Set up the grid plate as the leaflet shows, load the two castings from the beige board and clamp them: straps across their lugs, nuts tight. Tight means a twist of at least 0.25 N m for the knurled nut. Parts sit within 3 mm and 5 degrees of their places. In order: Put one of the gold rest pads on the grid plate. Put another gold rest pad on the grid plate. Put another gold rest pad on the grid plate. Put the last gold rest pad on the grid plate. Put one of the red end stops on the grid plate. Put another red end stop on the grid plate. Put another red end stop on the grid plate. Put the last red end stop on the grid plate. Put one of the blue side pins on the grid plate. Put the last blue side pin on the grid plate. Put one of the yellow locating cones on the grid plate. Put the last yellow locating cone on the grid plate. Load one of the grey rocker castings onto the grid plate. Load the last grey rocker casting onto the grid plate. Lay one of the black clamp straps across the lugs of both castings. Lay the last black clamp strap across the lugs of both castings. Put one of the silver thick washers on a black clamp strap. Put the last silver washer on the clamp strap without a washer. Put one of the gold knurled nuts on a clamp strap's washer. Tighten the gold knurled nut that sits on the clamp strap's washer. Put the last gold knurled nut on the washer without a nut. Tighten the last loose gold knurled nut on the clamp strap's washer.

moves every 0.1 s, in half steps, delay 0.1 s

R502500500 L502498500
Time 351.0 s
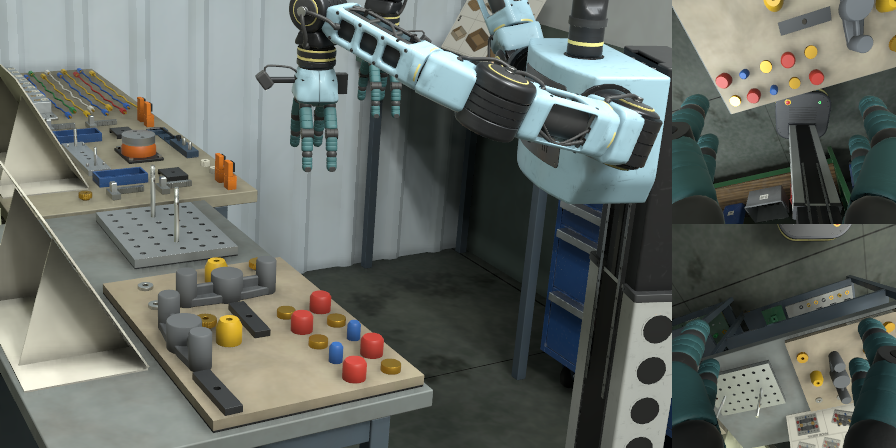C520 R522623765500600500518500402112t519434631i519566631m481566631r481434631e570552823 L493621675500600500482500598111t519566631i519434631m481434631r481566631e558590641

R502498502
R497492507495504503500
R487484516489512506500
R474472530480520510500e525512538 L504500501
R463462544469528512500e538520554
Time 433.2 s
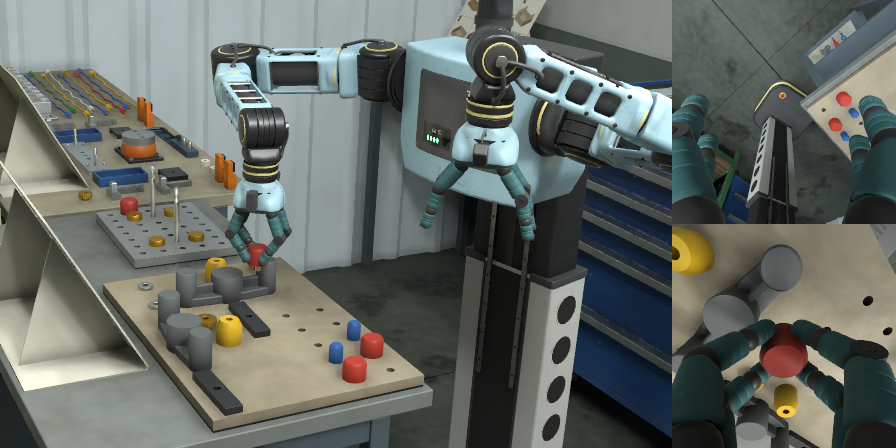C520 R468674706500600499596499472011t519487629i519513629m481515630r481485630e457612784 L549621603500600500403500523111t519566631i519434631m481434631r481566631e620593614

R413470630501532501500
R416470633501532501500
R418470634501532501500
R422470635503532500500
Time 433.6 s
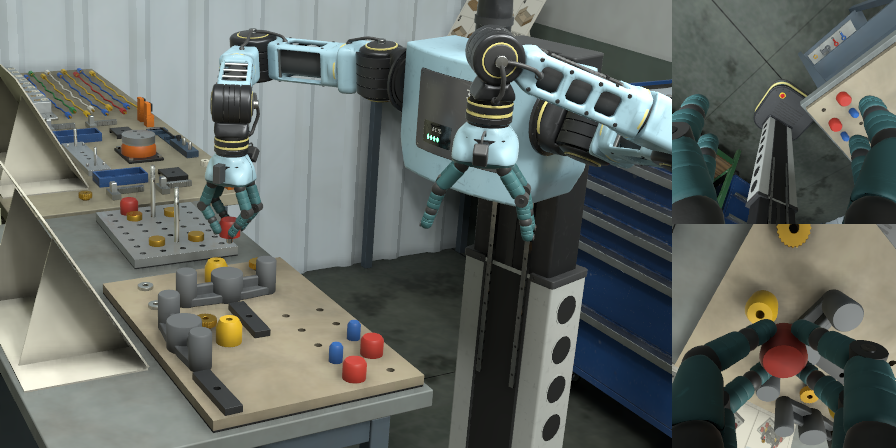C520 R455670725500600499590499457011t519487629i519513629m481515630r481485630e466610804 L549621603500600500403500523111t519566631i519434631m481434631r481566631e620593614

R425470638503532500500
R428470638501532501500e569494578
R431470641501532501500t499510496i501482492m501480490r501522490e567498569
R434470641501532501500e566502559
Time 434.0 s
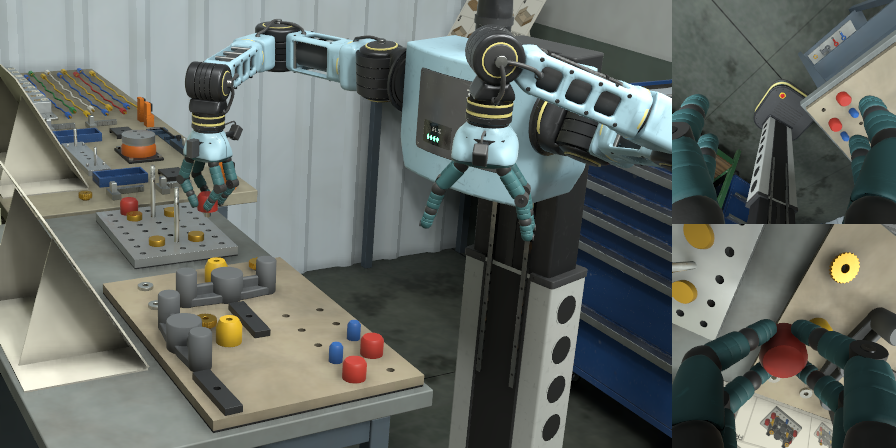C520 R443666746500600499582499442010t519487629i519513629m481515630r481485630e477608817 L549621603500600500403500523111t519566631i519434631m481434631r481566631e620594614

R435472642501532501500e561502549
R439472643503532500500i501482492m501480490r501521490e555502541
R441472645503532500500
R444472647503532500500
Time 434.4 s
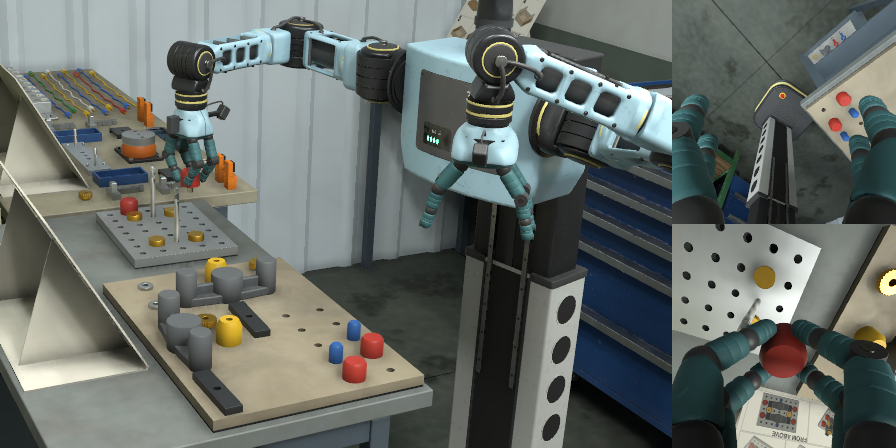C520 R433661768500600499571500429010t519487629i519513629m481514630r481485630e487609824 L549621603500600500403500523111t519566631i519434631m481434631r481566631e620594614

R447474647501532501500i501483492m501480490r501521490
R448478649501532501500i501483492m501480490r501521490
R449492647501532501500i501483492m501480490r501521490e519502512
R452510644501530501500i501483492m501480490r501521490e509504505
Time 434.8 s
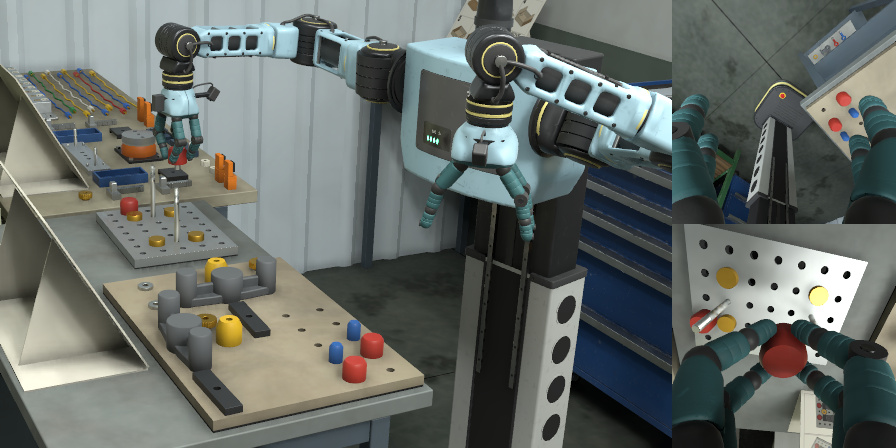C520 R424658790500600499558499419010t519487629i519513629m481514630r481485630e492608827 L549621603500600500403500523111t519566631i519434631m481434631r481566631e620594614

R456536629501526501500i501483492m501480490r501521490
R464560609501520501500i501483492m501480490r501521490
R474582583i502483492m502480490r502521490
R484596561i502483492m502480490r502521490
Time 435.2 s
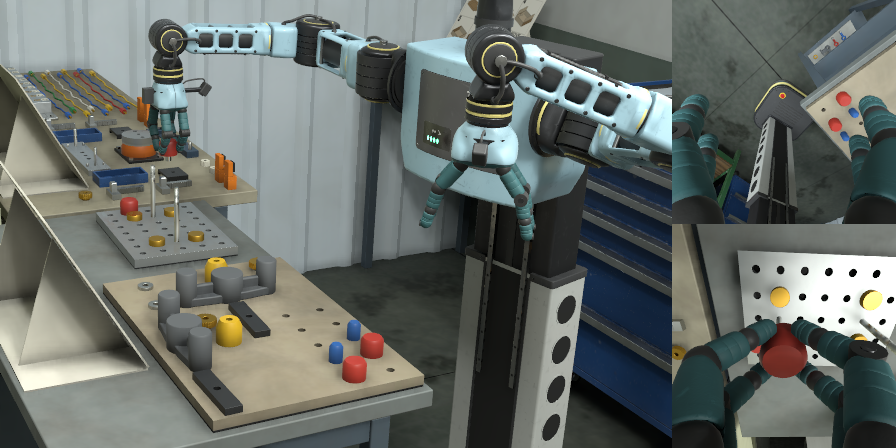C520 R418662807501600499548499412010t519487629i519513629m481514630r481485630e492609827 L549621603500600500403500523111t519566631i519434631m481434631r481566631e620594614

R491604541503504503500i502483492m502480490r502521490
R495604526i502483492m502480490r502521490
R500590514t498509497i502483492m502480490r502521490
R502572507i502483492m502480490r502521490e484510491
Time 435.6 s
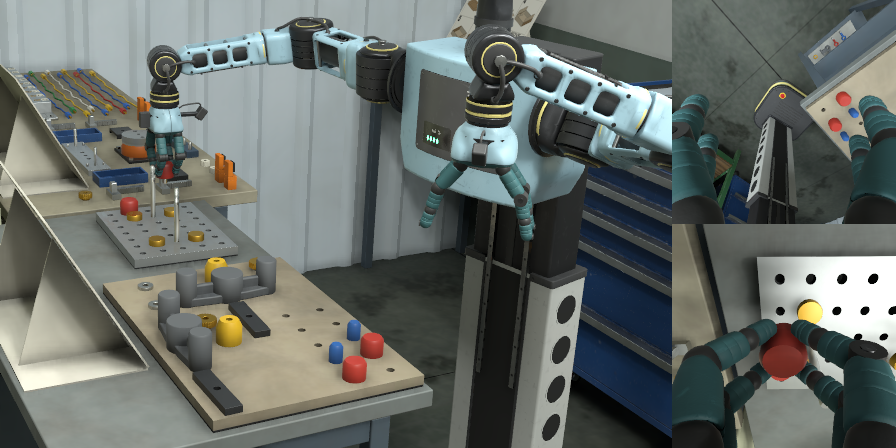C520 R415678815500600499545499411010t519487629i519513629m481514629r481485630e490609826 L549621603500600500403500523111t519566631i519434631m481434631r481566631e620594614

R504544504i502483492m502480490r502521490e490508493
Ri502483492m502480490r502521490e496506496
Ri502483492m502480490r502521490
R503500500500500500500i502483492m502480490r502521490
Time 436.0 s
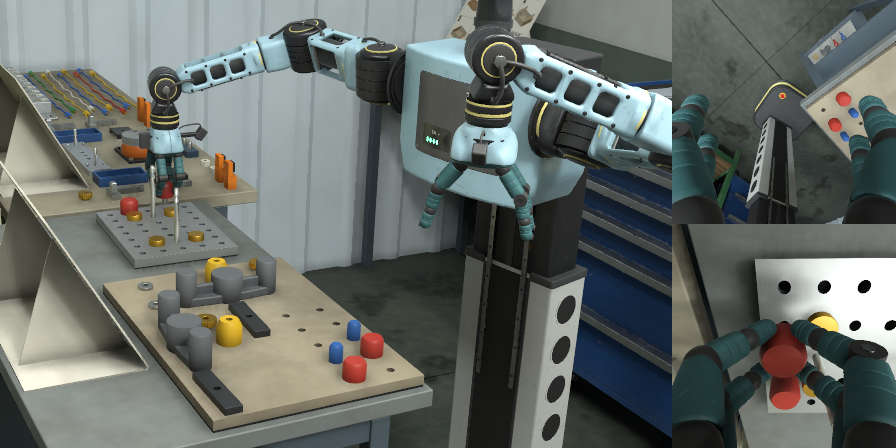C520 R415687816500600500545500411010t519487630i519513629m481514629r481485630e488610825 L549621603500600500403500523111t519566631i519434631m481434631r481566631e620594614

Ri502483492m502480490r502521490
Ri502483492m502480490r502521490
Ri502483492m502480490r502521490
Ri502483492m502480490r502521490
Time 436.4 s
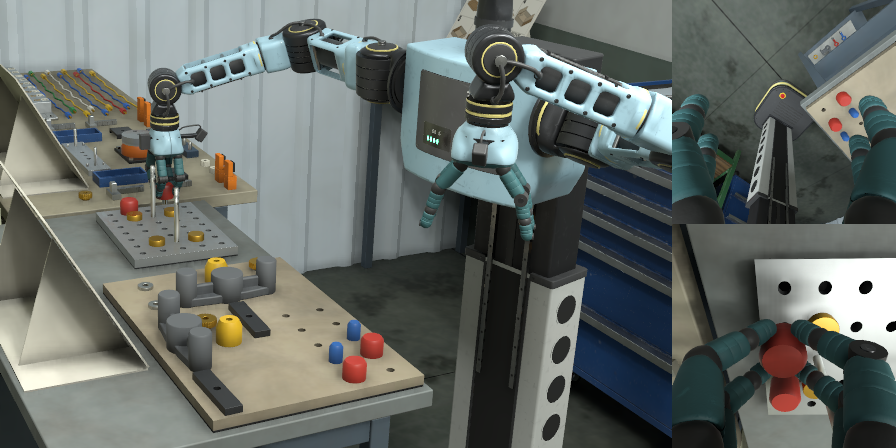C520 R415688816500600500545500411010t519487630i519513629m481514629r481485630e488610825 L549621603500600500403500523111t519566631i519434631m481434631r481566631e620594614

Ri502483492m502480490r502521490
R504494498i502483492m502480490r502521490
R506494497i502483492m502480490r502521490
Ri502483492m502480490r502521489
Ri502483492m502480490r502521489
Ri502483492m502480490r502521489
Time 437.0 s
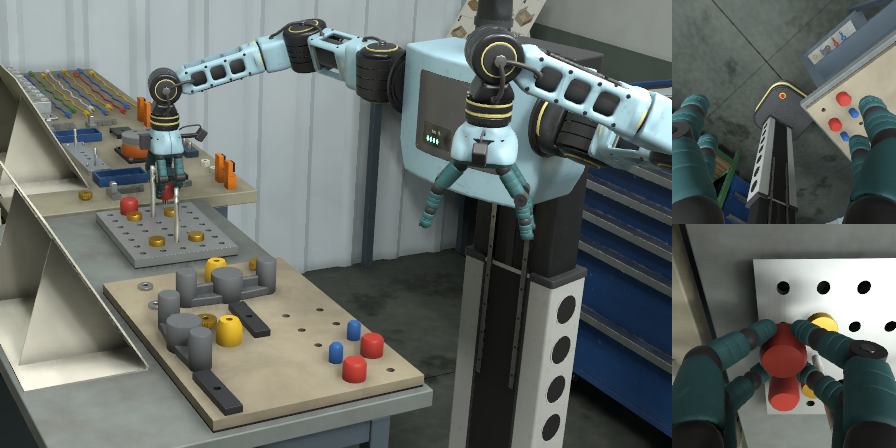C520 R415688816500600500545500411010t519487630i519513629m481514629r481485630e488610825 L549621603500600500403500523111t519566631i519434631m481434631r481566631e620594614

Ri502483492m502480490r502521490
Ri502483492m502480490r502521490
Ri503483492m502480490r502521490
Ri503483492m502480490r502521490
R504500501i503483492m503480490r503521490
R504504501i503483492m503480490r503521490
R506506503i503483492m503480490r503521490
R506508503i503483492m503480490r503521490
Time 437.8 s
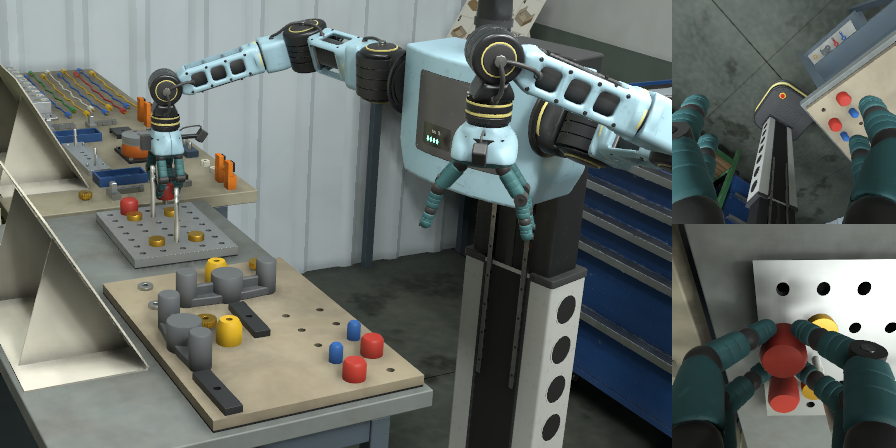C520 R416689816500600500545500411010t519487630i519513629m481514629r481485630e488610825 L549621603500600500403500523111t519566631i519434631m481434631r481566631e620594614

R506512503i503483492m503480490r503521490
R504518501i503483492m503480490r503521490
R503524500i503483492m503480490r503521490
R503526500i503483492m503480490r503521490
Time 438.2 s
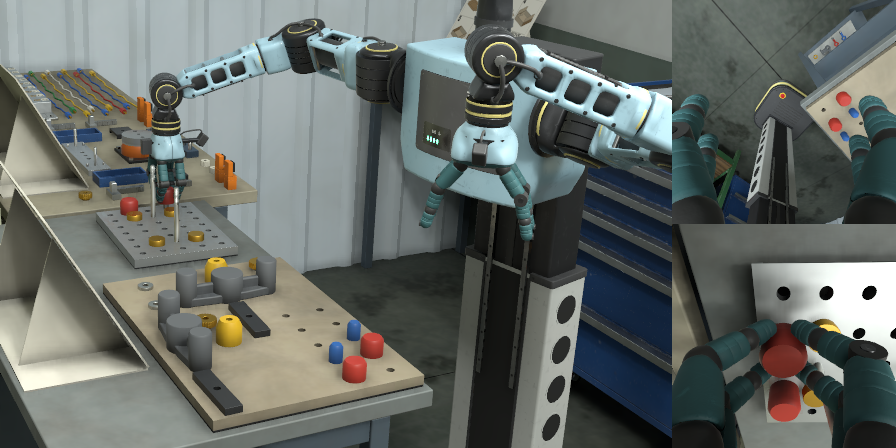C520 R416692816500600500545500410010t519487630i519513629m481514629r481485630e487610824 L549621603500600500403500523111t519566631i519434631m481434631r481566631e620594614

Ri503483492m503480490r503521490
Ri503483492m503480490r503521490
Ri503483492m503480490r503521490
Ri503483492m503480490r503521490
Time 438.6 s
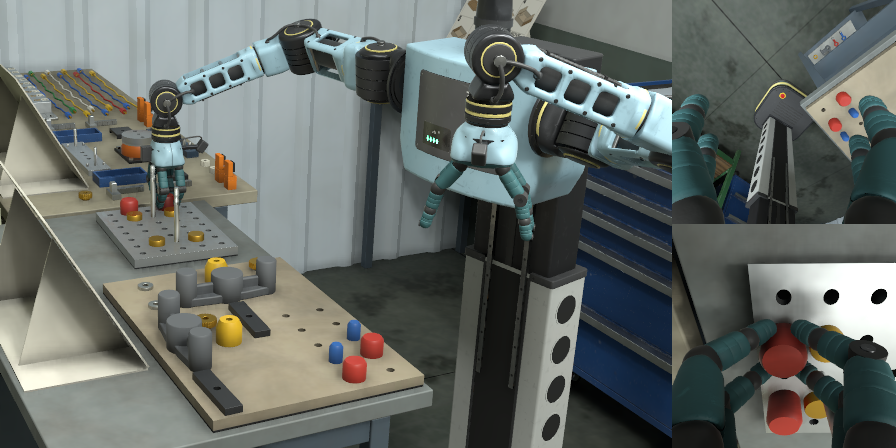C520 R416694816500600500545500411010t519487630i519513629m481514629r481485630e487610824 L549621603500600500403500523111t519566631i519434631m481434631r481566631e620594614

Ri503483492m503480490r503521490
R503498500i503483492m503480490r503521490
Rt499506498i502489495m502487494r502514494
R503500500500498500500t500501500i501497499m501497499r501503499
Rt500498500i500502500m500502500r500498500
Rt500497500i500503500m500503500r500497500
R503492500
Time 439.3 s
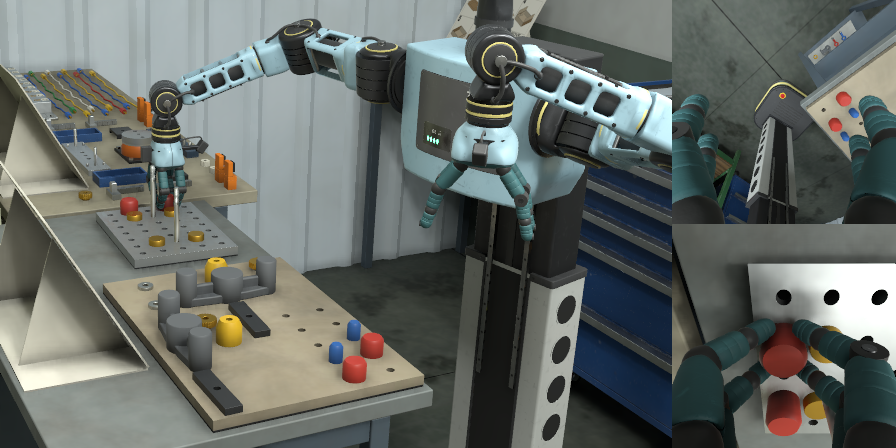C520 R416694816500600500545500411015t520485630i519515630m481517630r481483630e486610824 L549621603500600500403500523111t519566631i519434631m481434631r481566631e620594614

R504474501
R504450498500502500500
R505418494e524498512
R508394486e529498516
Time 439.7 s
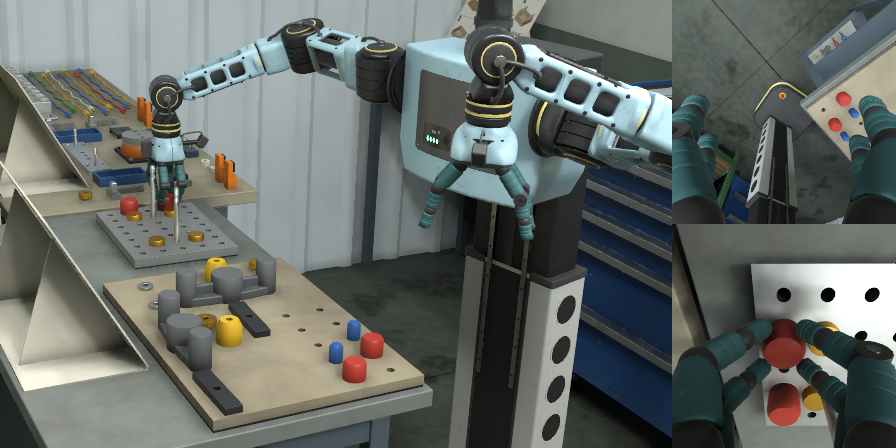C520 R416689816500600500545500411017t519483630i519517630m481518630r481481630e488610825 L549621603500600500403500523111t519566631i519434631m481434631r481566631e620594614

R515376470t499498500i500501500
R522374447500498500500t499497501i500503501m500501501r500499501
R533388418500492500500m500502501
R543412395500486500500t500498501i500503501m500502501
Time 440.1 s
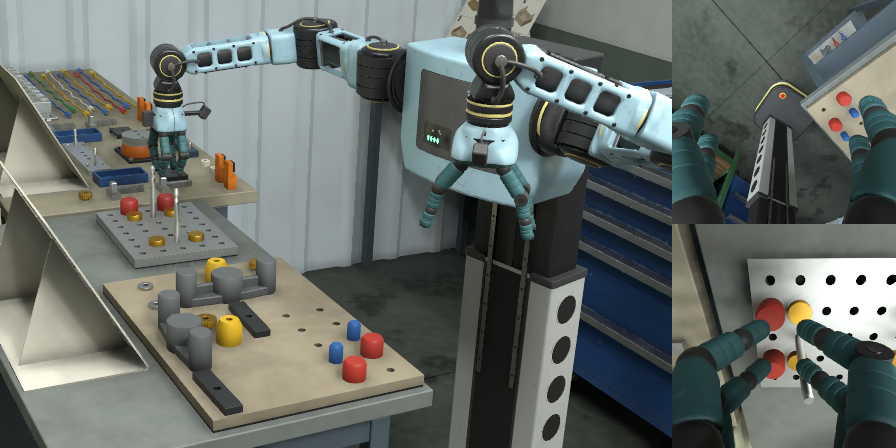C520 R418670809499600500546500411022t519481631i519519630m481519630r481480631e493609827 L549621603500600500403500523111t519566631i519434631m481434631r481566631e620594614

R550440377501478499500e499500501
R554466367501472499500r500499500e489502495
R555486360499468499500e478504488
R558500357499468499500e470502483
